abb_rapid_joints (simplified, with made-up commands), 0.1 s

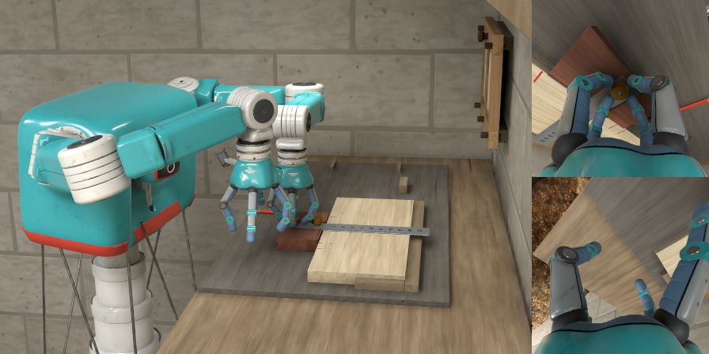R joints 88 68 -60 103 -78 101 -140, 464 -273 142, 0 1 -100, 96 28 1, 70, tips 0 -42 123, 96 0 108, 0 42 123, -96 0 109. L joints 93 26 -69 90 -89 94 -82, 436 6 54, 0 1 -100, -97 -26 0, 31, tips 0 23 123, 22 0 122, 0 -22 123, -22 0 123. Torso joints 326. Base. Camera 983 -1556 645, -35 89 -29, 93 35 -3
T_ROB_R: MoveAbsJ [87.9,68.2,-60.2,102.8,-77.9,100.5,-140.3], v10, fine, tool0;
T_ROB_R: g_MoveTo 70.4;
T_ROB_R: Set_thumb [0.0,-41.8,123.4];
T_ROB_R: Set_index [95.9,0.0,108.2];
T_ROB_R: Set_middle [0.0,42.1,123.4];
T_ROB_R: Set_ring [-96.0,0.0,108.7];
T_ROB_L: MoveAbsJ [93.1,25.7,-68.8,90.1,-89.0,94.4,-82.0], v10, fine, tool0;
T_ROB_L: g_MoveTo 31.1;
T_ROB_L: Set_thumb [0.0,22.5,122.9];
T_ROB_L: Set_index [22.0,0.0,122.4];
T_ROB_L: Set_middle [0.0,-22.0,122.6];
T_ROB_L: Set_ring [-22.2,0.0,123.2];
Set_torso [325.7];
Set_base [0.0,0.0,0.0];

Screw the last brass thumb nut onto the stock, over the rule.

T_ROB_R: g_MoveTo 70.2;
T_ROB_R: Set_thumb [0.0,-41.6,123.6];
T_ROB_R: Set_index [95.8,0.0,108.9];
T_ROB_R: Set_middle [0.0,42.0,123.3];
T_ROB_R: Set_ring [-96.3,0.0,108.5];
T_ROB_L: MoveAbsJ [93.3,25.8,-68.9,90.0,-88.8,94.1,-53.1], v10, fine, tool0;
T_ROB_L: g_MoveTo 31.9;
T_ROB_L: Set_thumb [0.0,22.1,122.9];
T_ROB_L: Set_index [22.9,0.0,123.4];
T_ROB_L: Set_middle [0.0,-22.4,123.1];
T_ROB_L: Set_ring [-22.0,0.0,123.1];
